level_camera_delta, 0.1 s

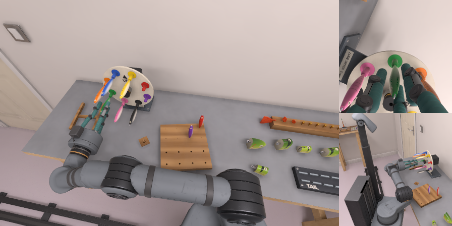R -274 537 447, 17 -1 99, -94 -32 16, 29. Base. Camera 668, 0 79 61, 100 0 0

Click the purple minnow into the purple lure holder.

R498500490 B500500500
